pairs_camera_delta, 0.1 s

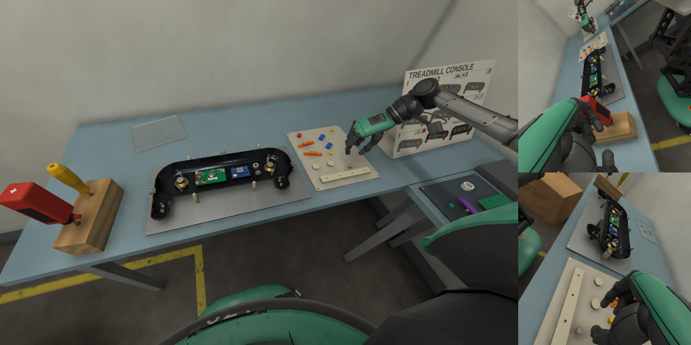R 317 -69 612, -2 61 79, -100 -2 -1, 16, tips 15 25 124, 16 68 126, 7 44 74, -10 40 66, -21 39 60. L -528 98 279, -2 62 78, -87 38 -32, 16, tips 17 -25 107, 17 -68 108, 6 -43 74, -10 -41 66, -21 -39 59. Base. Head -15 47. Camera 515, 2 -62 -79

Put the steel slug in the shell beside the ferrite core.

R: position x=+11 y=+17 z=+22 rotation rx=-0.1 ry=+0.2 rz=-0.2 grip=-1 thumb thumb_x=+0 thumb_y=+0 thumb_z=+0 index index_x=+0 index_y=+0 index_z=+0 middle middle_x=+0 middle_y=-1 middle_z=+0 ring ring_x=+0 ring_y=+1 ring_z=+0 little little_x=+0 little_y=+0 little_z=+0 | L: position x=+0 y=+0 z=+0 grip=-1 thumb thumb_x=+0 thumb_y=+0 thumb_z=+0 index index_x=+0 index_y=+0 index_z=+0 middle middle_x=+0 middle_y=+0 middle_z=+0 ring ring_x=+0 ring_y=+0 ring_z=+0 little little_x=+0 little_y=+0 little_z=+0
